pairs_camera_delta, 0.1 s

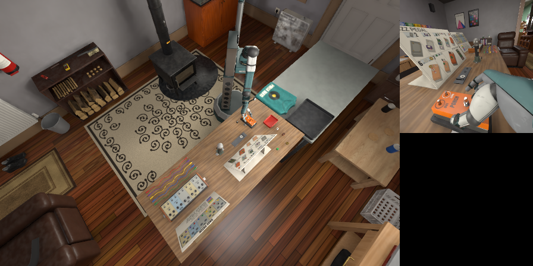R 463 -142 1677, 51 79 34, -76 60 -24, 43, tips 15 7 124, 15 87 125, 6 43 74. Base. Camera 1551, -7 -42 -90

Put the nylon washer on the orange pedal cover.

position x=-2 y=-11 z=-20 rotation rx=+0.1 ry=+0.0 rz=+0.0 grip=+1 thumb thumb_x=+0 thumb_y=+0 thumb_z=+0 index index_x=+0 index_y=+0 index_z=+0 middle middle_x=+0 middle_y=+0 middle_z=-1
